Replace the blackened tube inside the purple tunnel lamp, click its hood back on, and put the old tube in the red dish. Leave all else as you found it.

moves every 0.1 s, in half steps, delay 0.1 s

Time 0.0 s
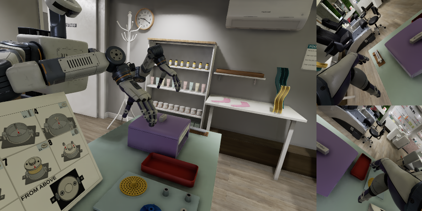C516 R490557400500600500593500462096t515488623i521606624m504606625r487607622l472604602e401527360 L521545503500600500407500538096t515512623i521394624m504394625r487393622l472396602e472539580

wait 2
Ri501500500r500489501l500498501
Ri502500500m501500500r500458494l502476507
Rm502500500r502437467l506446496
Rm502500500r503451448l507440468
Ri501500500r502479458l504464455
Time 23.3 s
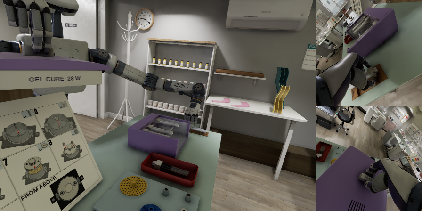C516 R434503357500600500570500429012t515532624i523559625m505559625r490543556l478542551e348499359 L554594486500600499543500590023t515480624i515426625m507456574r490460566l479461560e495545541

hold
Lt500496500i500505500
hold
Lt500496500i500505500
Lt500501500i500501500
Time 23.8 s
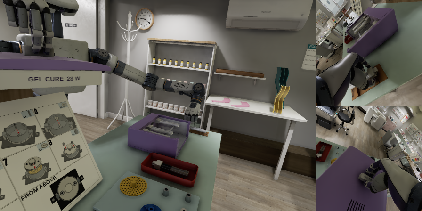C516 R434503357500600500570500429012t515531624i525558625m505559625r490543556l478542551e348499359 L554594486500600500543500590018t515476624i515431625m507456574r490460566l479461560e495545541

Lt501488498i502513497m500500498r500500499l500500498
Lt502476493i503524492m500500497r500500497l500500497
Lt503469489i504529488m500500497
Lt503473491i504526490m500500497r500500497l501499497
Lt502476492i502524491m500500497r500500497
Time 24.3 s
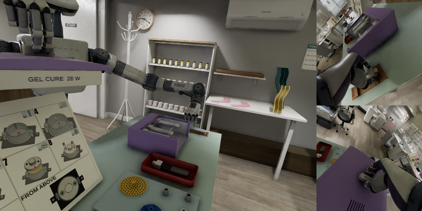C516 R434503357500600500570500429012t515531624i525558625m505559625r490543556l478542551e348499359 L554594486500600500543500590014t515474624i518433625m507456571r490460563l479461557e495545541

Lt503477493i500523492m500500497l501499498
L500494500t503480494i503520494m500500497r500500497l500500498
L500484500t502484496i503516496m500500497l500500498
L500468500t501488497i502512497m500500497r500499497l500500498
L500452500t501492498i502509498m500500497l500499498
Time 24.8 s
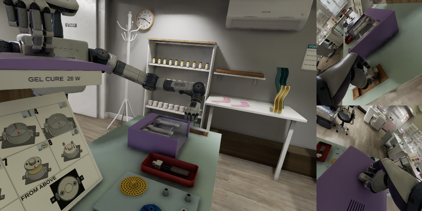C516 R434503357500600500570500429012t515531624i525558625m505559625r490543556l478542551e348499359 L554592486500600500543500590015t515474624i515433625m507456566r490460559l479460553e495545541

L498432499t501494499i501507499m500499498r500499498
L498410499r500499499e512464508
L487398491t500492499i500508498r500498499
L466404476t500492499
Rt504528489i495484493 L441434455500498500500t500494499i501506499
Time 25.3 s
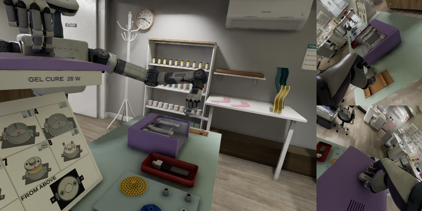C516 R434503357500600500570500429012t515531624i525558625m505559625r490543556l478542551e348499359 L551569484501600500543500590016t515476625i515433625m507455564r490458557l478459552e496537544

L422468440t500495499i501504499m500500502r500500501l500500501
L410492430500496503500t500496499i501503499m500501503r500501502l500501502
L407498427t500497499i500503499m500501504r500501503l501501503
Ri497482492m501489495 L407500427499496502500t500496499i501504499r500501503e494508510
L407502427t500492498i501509498e496510502
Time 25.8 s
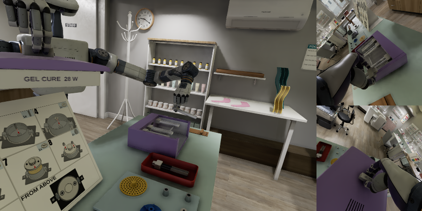C516 R434503357500600500570500429012t515532624i523559625m505559625r490543556l478542551e348499359 L529565467500600500540500592017t515476624i515432625m507456567r490459560l479460554e494540548

L407502430500496500500t501486497i502513497m500500499r499500499l500500499
L411504431t501482495i502518495m500500497r499499498l500499498
L432512447497498500500r500499497
L464526471497498500500t501483496i502516495m500499497l500499498
L490530494t501485497i502515496r500499498
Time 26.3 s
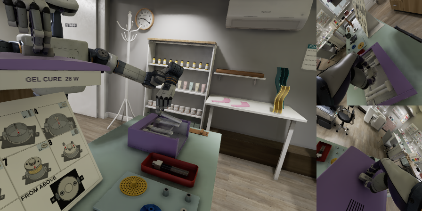C516 R434503357500600500570500429012t515532624i523558625m506559625r490543556l478542551e348499359 L511567453501600500538500592015t515474624i515433625m507456565r490458558l479459553e494543545

Lt501486497i502514497
Lt501488497i502512497l500500499
L500500500t500491498i502510498m500500499
L500500500t500493498i501507498
L500502500t500496499i501505499m500500501r500500501l501500501
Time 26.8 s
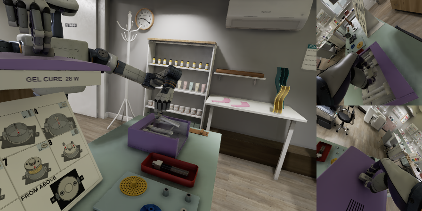C516 R434503357500600500570500429012t515532624i523558625m506559625r490543556l478542551e348499359 L510570452500600500538500593016t515475624i515433626m507455563r490457556l478459551e493544546

L500514500t500497499i500504499m500500503r500501502l501501502
L500532500t500494499i501506499m500501504r500501503l501501503
L500542500t500490498i501509498m500500501r500500501l500500501
L500542500t501487497i502512497m500500499r500499499l500499499
L500536500m500499498r500499498
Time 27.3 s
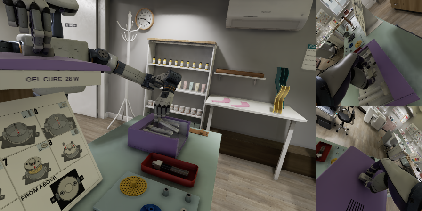C516 R434503357500600500570500429012t515532624i523558625m506559625r490543556l478542551e348499359 L510578452500600500538500593016t515475624i515433625m507456565r490458558l478459553e492547547

L499532502500502500500m500499498r500499498l500499498
L498518499t501489498i501511497
L498508499
Lt501490498r500500499
Li501510498m500500499
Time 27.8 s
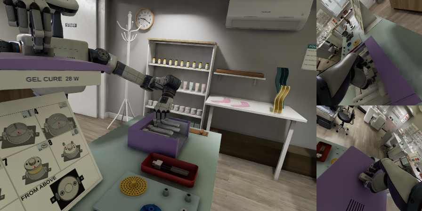C516 R434503357500600500570500429012t515532624i523558625m506559625r490543556l478542551e348499359 L510582452500600500539500592016t515475624i515433625m507455563r490457557l478458551e491548547

Lt501490498i501509498
L499498502500498500500t501491498i501508498
L496498502500494500500t501492498i501507498
L492498503t501493499m500501501r500500501l501501501
L490498505m500501502r500501501
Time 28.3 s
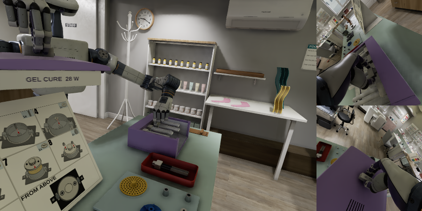C516 R434503357500600500570500429012t515532624i523558625m506559625r490543556l478542551e348499359 L509582452500600500536500593016t515475624i515432625m507455563r490457556l478458551e491548548

L490498505t501489498i502511498
L490500505t501487497i502512497m499500500r499500500
L490500505r499499499l500499499
L489500504t501489498i501510498m500499499
L490500502t501491498i501509498
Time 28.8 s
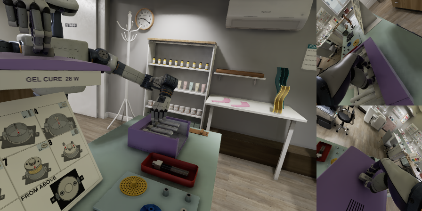C516 R434503357500600500570500429012t515532624i523558625m506559625r490543556l478542551e348499359 L507582453500600500536500593016t514475624i515433625m506455563r490457556l478458551e490547550

L495500503t501492498i501508498
Lt501493499i501507499
Lt501495499i501506499m500501501r500501501l500501501
Lm500501502r500501502l501501502
Lt501496499i501504499
Lt500499500i500501500m500499500r500499499l500499500
